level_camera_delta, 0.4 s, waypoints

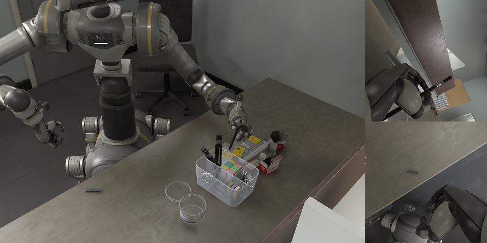R -395 777 974, 56 54 63, -10 80 -60, 10, tips 14 24 90, 14 55 92, 6 37 62, -8 34 55, -18 33 50. L 201 737 959, -58 -32 -75, -75 -17 64, 0, tips 15 -31 90, 16 -46 91, 5 -38 53, -9 -36 47, -18 -35 43. Camera 1696, 1 59 81, 100 -2 0

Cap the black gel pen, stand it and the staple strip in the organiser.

R500500500500500500501t500500501i501501500m500500499r500500499l500500500 L512513499507480510500t500491495i502510493m500500500r500501500l501501501
